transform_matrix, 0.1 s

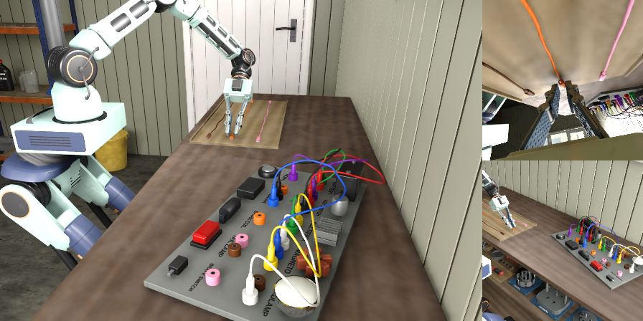R 464 159 36, -6 -71 -70, 100 -8 -1, 15. Base. Camera 600 -1015 446, -8 91 -40, 100 9 0
matrix: 0.048 0.997 -0.061 0.464 0.697 -0.077 -0.713 0.159 -0.716 -0.008 -0.698 0.036; gripper: 0.015
base: 0.000 0.000 0.000

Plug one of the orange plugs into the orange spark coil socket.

matrix: 0.048 0.997 -0.060 0.464 0.697 -0.076 -0.713 0.159 -0.716 -0.008 -0.698 0.031
